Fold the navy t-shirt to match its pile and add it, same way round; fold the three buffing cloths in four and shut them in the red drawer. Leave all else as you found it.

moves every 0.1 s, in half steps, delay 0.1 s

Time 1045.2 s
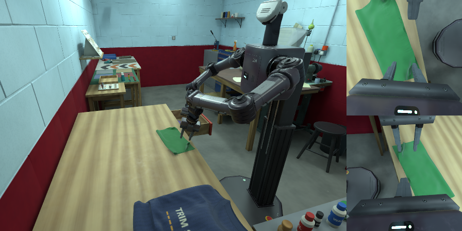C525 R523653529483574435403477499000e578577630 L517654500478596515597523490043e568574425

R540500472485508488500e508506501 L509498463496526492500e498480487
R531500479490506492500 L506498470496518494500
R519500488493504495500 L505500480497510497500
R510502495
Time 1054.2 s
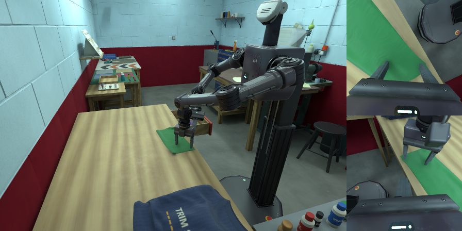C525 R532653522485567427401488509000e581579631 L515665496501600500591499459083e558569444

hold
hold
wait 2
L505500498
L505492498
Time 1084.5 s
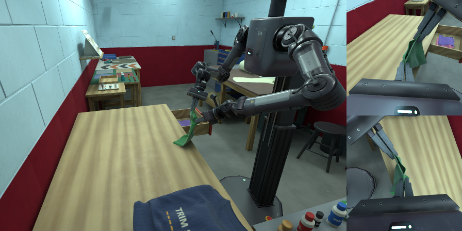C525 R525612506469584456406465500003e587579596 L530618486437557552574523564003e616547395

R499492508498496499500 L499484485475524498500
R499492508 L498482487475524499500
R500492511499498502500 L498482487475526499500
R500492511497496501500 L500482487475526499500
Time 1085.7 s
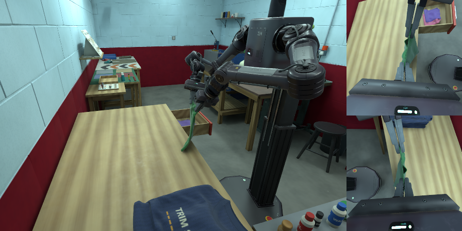C525 R525601509485584449405474486003e574571601 L529601487462582542592528528003e600538395

R493454531503490491500e443424535 L504454512490492488500
R494460528505492491500e456434527 L505458510491494490500
R494468523505496493500e471448517 L506468506492496493500
R495480520503498497500e483466511 L506480502494496494500
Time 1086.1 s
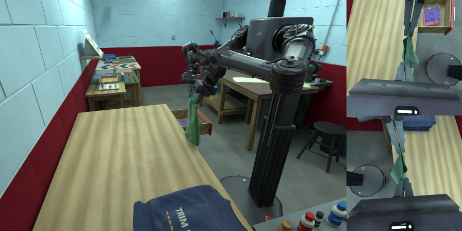C525 R524591512494586449404480479003e563556607 L529591491466587536592523531003e589536400

R497490514503498499500e489480507 L505488498
hold
R499498510
hold
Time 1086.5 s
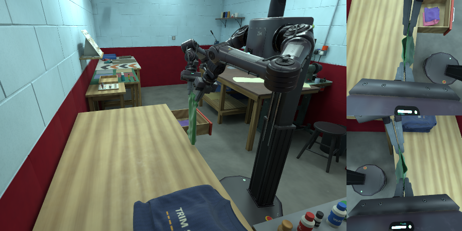C525 R523589513496586448404481477003e561552609 L529589492467588534592522532003e585535403

hold
hold
hold
hold
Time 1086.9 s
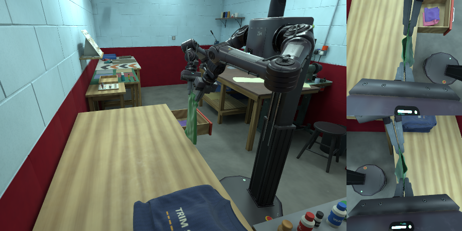C525 R523589513495586448404481477003e561552609 L529589492467588534592522532003e585535403

hold
hold
hold
hold
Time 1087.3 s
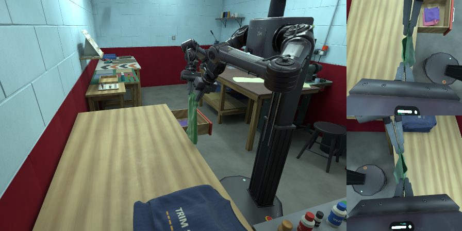C525 R523589513495586448404481477003e561552609 L529589492467588534592522532003e585535403

hold
hold
hold
hold
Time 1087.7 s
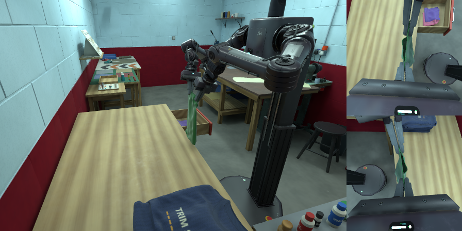C525 R523589513495586448404481477003e561552609 L529589492467588534592522532003e585535403

hold
hold
hold
hold
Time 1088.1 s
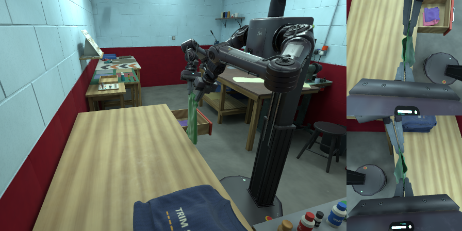C525 R523589513495586448404481477003e561552609 L529589492467588534592522532003e585535403

hold
hold
hold
hold
hold
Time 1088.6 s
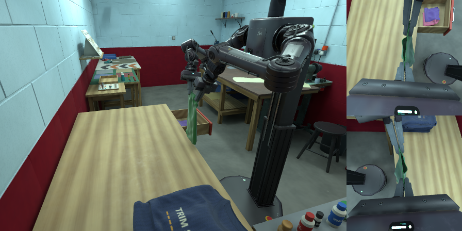C525 R523589513495586448404481477003e561552609 L529589492467588534592522532003e585535403

R505502510 L508500494
R509502512e499486510 L514500497
R519502513504502499500e498478518 L522500497499502497500
R526502516504504499500e500476523 L530502500499504497500
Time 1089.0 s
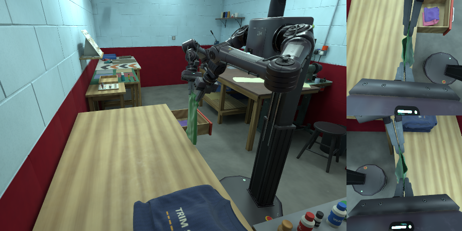C525 R525589514495586449404481478003e561551610 L531589492467588534592522532003e586535403

R531502515503504499500e504476525 L535502502497504497500
R534504517503504499500e504474525 L537502503497504497500
R534504517504504499500e504474525 L537502505499504496500
R537504515505504498500e503474522 L537502505499504496500
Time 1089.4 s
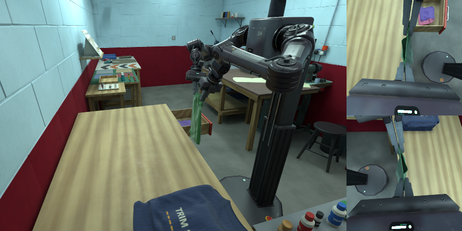C525 R532590515495586450404482480003e562546616 L537590493470589535594521529003e586535402

R537504515e503474520 L537502505499504497500
R536504513503504499500e503474520 L537502505499504497500
R534504512503504499500e503476516 L535502504499504497500
R529504513e504484512 L532500505499504497500
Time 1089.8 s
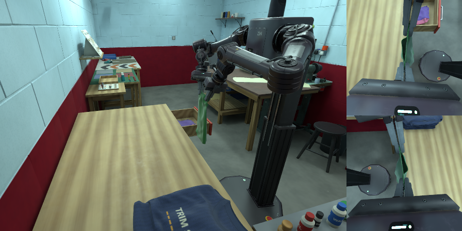C525 R539590517494587451403484482003e563541620 L544591495472589536595519526003e587536401

R522502510503502499500 L525500502
R516502508 L515500501499502497500
R509502505503502499500 L507500498
hold
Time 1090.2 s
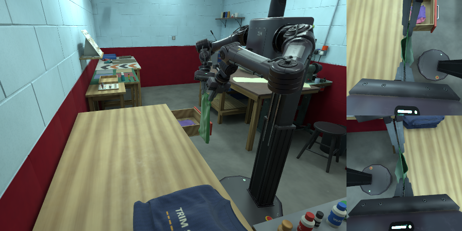C525 R543591518494587451403484483003e564539622 L548591496474590536595518525003e588536401

hold
hold
hold
B500497501
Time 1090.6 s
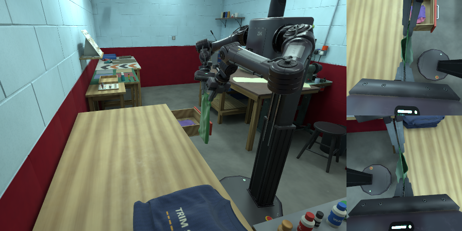C525 R543591518495587452403485483003e564539622 L548591496474590536595518525003e588536401

B499491501
B498484502
B497477504
B497470505
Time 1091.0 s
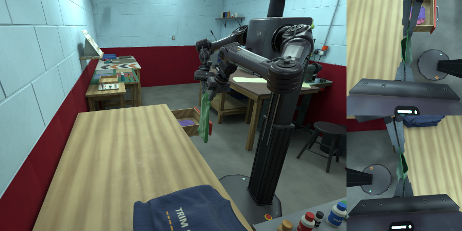C525 R543591521495587452403485483003e563539626 L548591499474589536595518525003e588536405

B496464506
L503498503 B495459507
B495454508
B495449508
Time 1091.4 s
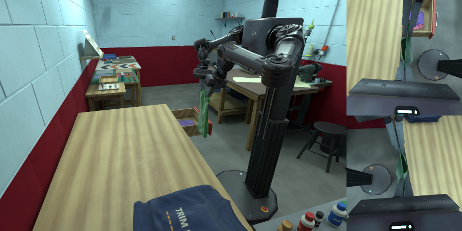C525 R543591537496587451403485481003e561539640 L549591515473590536595518527003e590536419

B494445509
B494442509
B494440510
B493438510
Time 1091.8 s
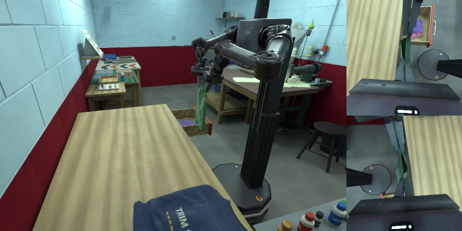C525 R542591559497587451404484478003e558539661 L548591538472590535594518530003e592536442

B493437510
B493436510
B493436511
B493438511
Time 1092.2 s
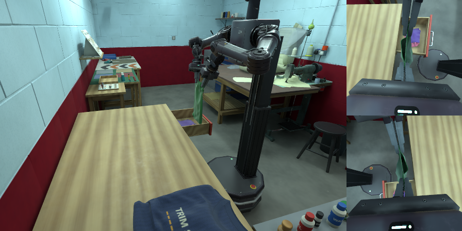C525 R540591584499587451404485475003e552539687 L547591563471590534593518532003e594536469

B494440510
B494442509
B494445509
B494449508
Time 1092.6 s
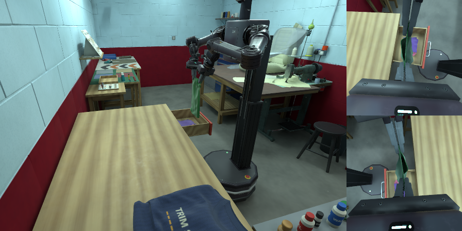C525 R538591608500587451405485472003e547539711 L545591587470590533592518535003e595536495

B495454507
B496459507
B496465506
B496471505
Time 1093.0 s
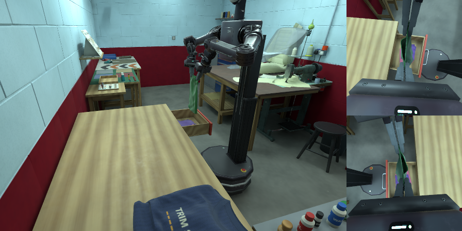C525 R535591626501587451406484470003e542539730 L543591605469590532591518537003e595536514

B497477504
B499483503
B499490501
hold
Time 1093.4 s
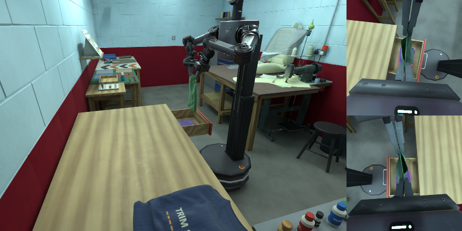C525 R534591634502587451406485469003e539539739 L542591614469590532591518538003e595536525

hold
hold
hold
hold
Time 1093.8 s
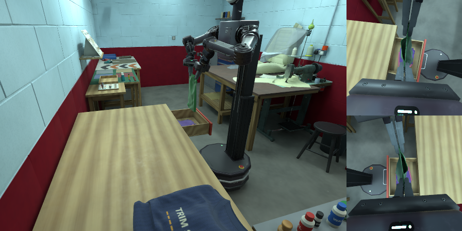C525 R534591634502587451406485469003e539539740 L542591613469590532591518538003e595536525

hold
R501498503500500500500 L501498503
hold
L503498499
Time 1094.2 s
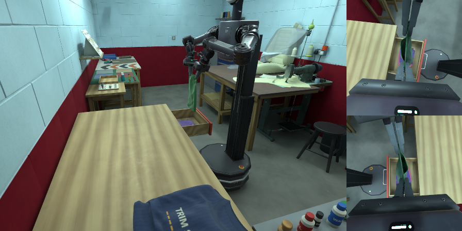C525 R534590634502587451406484469003e539539740 L542591613469590532591518538003e595536526

hold
R504500502
hold
hold
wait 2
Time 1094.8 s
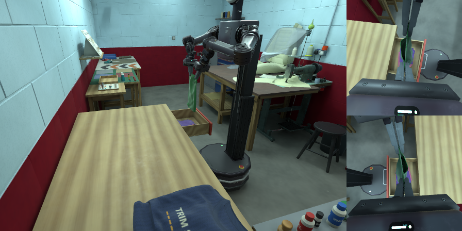C525 R534590634502587451406485469003e539539740 L542591613469590532591518538003e595536526

R504504502 L504504500
R505510503 L505508503
R508518502 L507516504
R510524503 L511524506
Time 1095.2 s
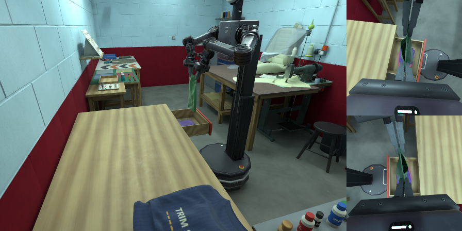C525 R535592634502587451406485469003e539539741 L543592614469590532591518538003e595537526

R513532505 L513534509502500501500
R517540507498498499500 L513540509
R516542504 L513542509
R514542503 L515540510
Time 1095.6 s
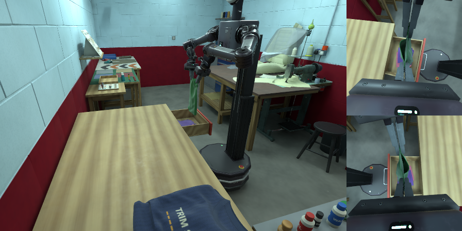C525 R537600635503587451406485469003e542542742 L545601615469589532591518538003e598540526

R513542505 L514540508
R513540505 L512540507500498500500
R513538505 L512538504
R512538504499498502500 L513536505
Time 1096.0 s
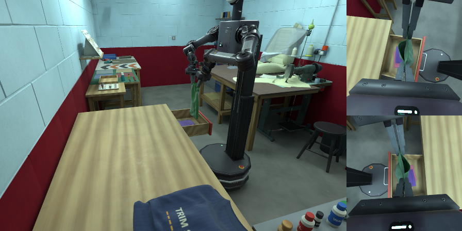C525 R540610636503587451406485469003e545545744 L547610617469589532590518539003e601545527

R512538504 L512538504
R512538502500500500500 L510538503
R510538503 L512538504502500501500
R510536503 L511536501
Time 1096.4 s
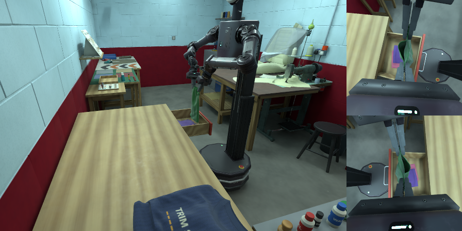C525 R542618637502587451406484468003e548548745 L549618618469589532590518539003e604548527

R510530503 L509530500
R508526502 L506524501
R504518500 L504520502
R498514499 L501514503
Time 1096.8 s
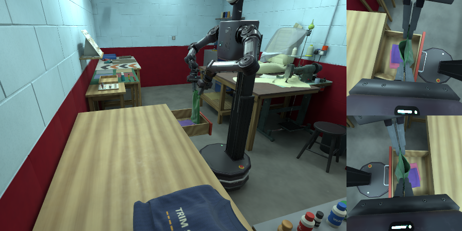C525 R543625637502587450406484468003e550551745 L551625618468589532590518539003e607550528

R492510498 L494510499
R488508496 L487508495
R480506494 L480506494e485496503
R477504492 L479504493
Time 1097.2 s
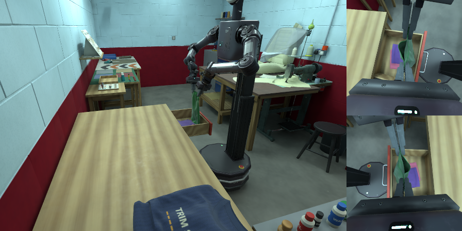C525 R541628636502587451406484468003e550552744 L548627617468589532590518539003e607551528

R479502493 L479502493
R484500496 L482502495
R490500497 L488498498
R495498497 L494498499
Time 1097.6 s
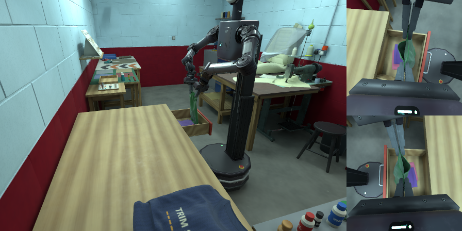C525 R536628635502587451406484468003e549552742 L543628616468589532590518539003e604551529

R498498499
hold
hold
hold
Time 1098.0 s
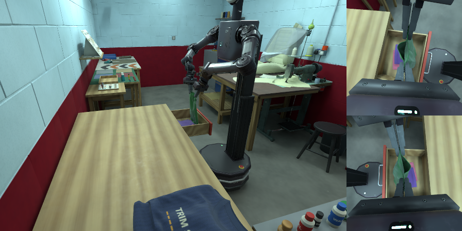C525 R536628635502587450407484468003e548552741 L543628616468589532590518539003e604551529

hold
R503500499 L504500497
hold
hold
hold
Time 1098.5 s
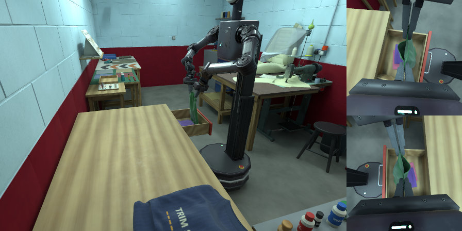C525 R536628634502587450406484468003e548553741 L543628616468589532590518539003e604551529

R498498499 L498498499
R494500499 L495500497
R486502497 L487502495
R480504494 L479506493
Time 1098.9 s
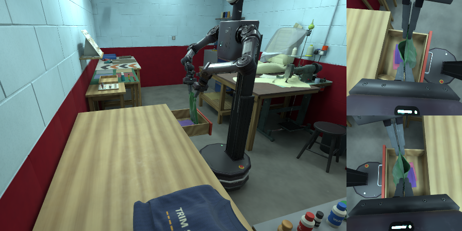C525 R534629634502587451406484468003e548553741 L542629615468589532590518539003e604551529

R472508492e484500483 L473508490
R469512490e484500480 L470510488
R466514491 L466514487
R466514491 L465516488
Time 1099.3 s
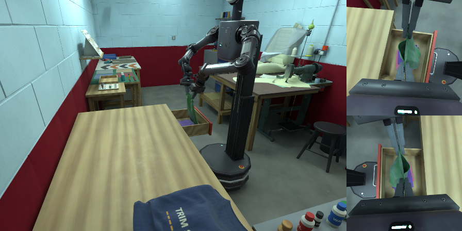C525 R528631632502587450406484468003e545553738 L535631613468589532590518539003e601551530

R466516491 L467516489
R467518489 L469518490
R468520492 L469520490
R468522492 L469522490
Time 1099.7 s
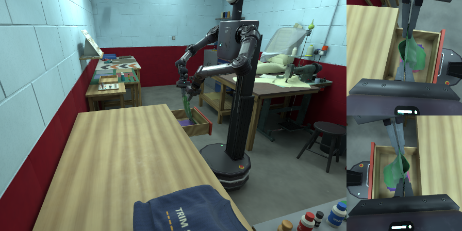C525 R520635630503587450406485468003e543554733 L528635610469589532590518539003e598553532

R469524490 L468522492
R471524491 L471524491
R472524492 L472524492
R476522494 L475524491
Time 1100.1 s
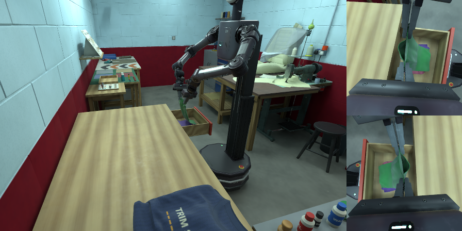C525 R512641628502587450406484468003e541556727 L520641608468589532590518539003e595554535

R480520494 L479520493
R484516496 L484516496
R489510499 L489510499
R494506499 L496506498
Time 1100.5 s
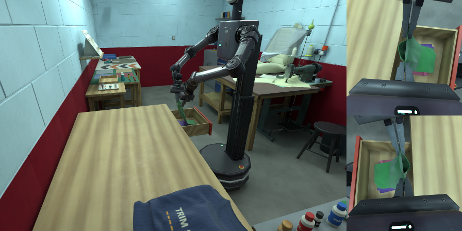C525 R508645627503587451406485468003e540557723 L515645607468589533590518539003e592556538

L500502500
hold
hold
hold
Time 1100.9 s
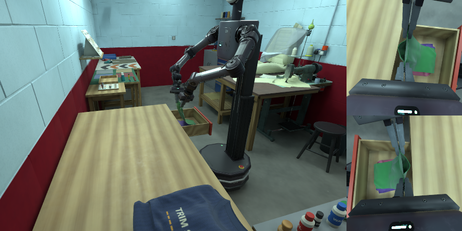C525 R507646626502587450407484468003e540558722 L515646607468589532590518539003e592556539

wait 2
R500500500 L501500498
R499504497500498500500 L499502497
R497508494 L498508495
R496510491 L498512492500498500500
R496516491502498501500 L498518492
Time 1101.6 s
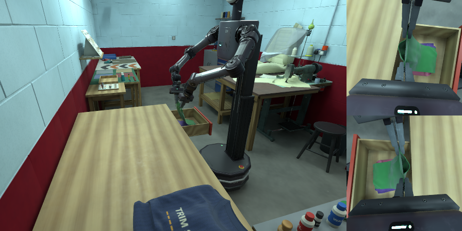C525 R506647625503587450407484468003e540558720 L514647606468589532590518539003e591557539

R495520493 L498520492500498500500
R498524495502498501500 L499522493499496502500e494504508
R501526498504498502500 L500524496
R504526500503498504500 L503526499499498502500
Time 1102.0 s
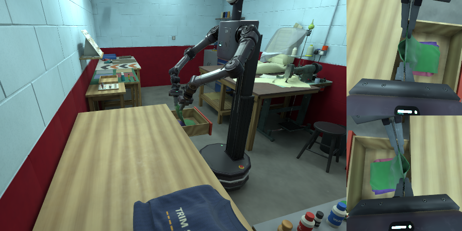C525 R505652624503588452407484466003e539559716 L513652604467589531589518541003e591558540

R504526502500500504500 L505526503498498504500
R507526504499502506500 L508524502
R510522503499502506500 L510522503498500504500
R515520506501502507500 L513518505497498505500
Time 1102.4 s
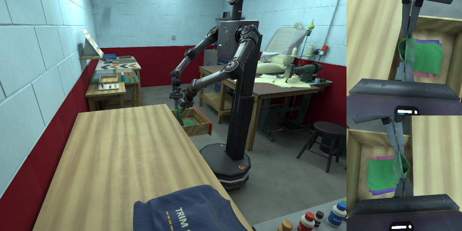C525 R506658624500588452408481466003e541562714 L514658604465589530589521542003e592560542

R519516508501502507500 L518516505497498505500
R522516510501500507500 L521514507497498505500
R523514508499500506500 L525512509497498505500
R523514508500502504500 L525514509495498504500
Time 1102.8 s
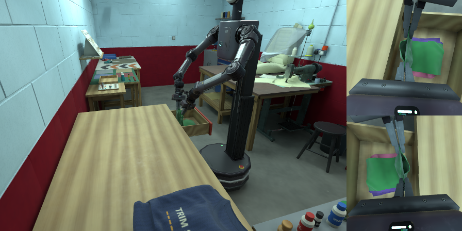C525 R510662625495588452409477467003e543564717 L518662606461588528587525542003e594562543

R525516509502502505500 L523514508495498504500
R522516510502500505500 L522514510498500504500
R522518510 L523516508499500502500
R520518509501500503500 L520516509497500501500
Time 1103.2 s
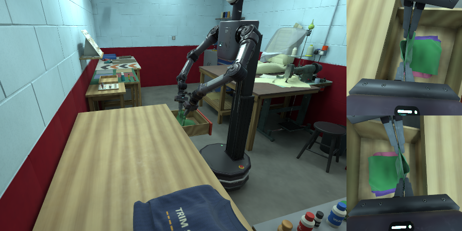C525 R515666627492588453409474468003e546566719 L523665607459588525586528542003e597564543

R521518507503502504500 L520516509
R521516507503502504500 L521516507499498502500
R521516507 L521516507499498502500
R522516510504500502500e500502496 L523514508498500499500
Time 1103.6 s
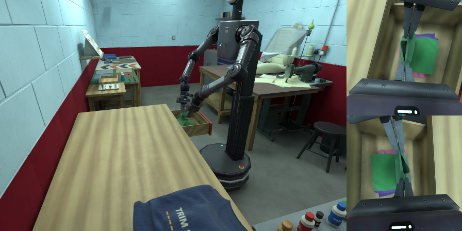C525 R519670629489588454409473468003e549567720 L527669609458588524586529542003e599566544

R523516508504500500500 L523514508
R521516507505500498500 L521514507499500497500
R523516508 L523514508500500496500
R519512508503500499500 L520512509
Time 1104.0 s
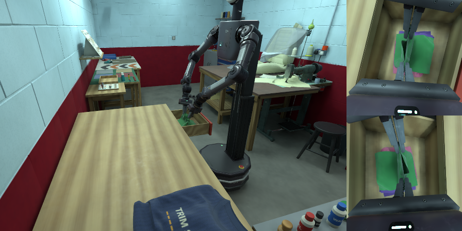C525 R523674630490590457409474467003e549568720 L531673611460589523586528542003e600567545

R514510508503500499500 L517508507
R512506504503498499500 L512504504499500497500
R508504502 L506502501
R504502502 L502500501500500500500
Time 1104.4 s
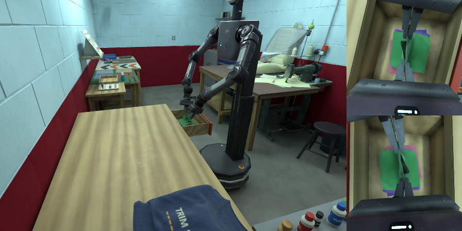C525 R526676631491591459409475466003e550569720 L534675612462590523587526542003e601568546

hold
hold
R509502505 L508502502
R515506506 L515506506e496500500
